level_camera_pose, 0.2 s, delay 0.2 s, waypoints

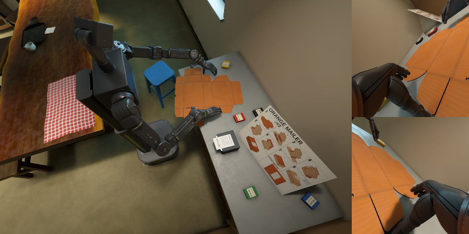R 117 1095 538, 27 95 14, 85 -30 43, 81, tips 15 -16 101, 18 89 104, 3 90 105, -11 90 102, -24 88 86. L 124 1095 894, 26 95 -15, -84 30 46, 81, tips 17 15 102, 18 -89 104, 3 -90 105, -11 -90 102, -24 -88 86. Base. Camera 1119, -12 89 43, 99 14 0
R529774385527595514585470543081t500500500i500500500m500500500r500500500l500500500 L531774473526595485416530546081t500500500i500500500m500500500r500500500l500500500 B500500500

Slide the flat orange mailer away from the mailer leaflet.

R529774385527595514585469544081t496508503 L530774473527595485417531546081t494494501
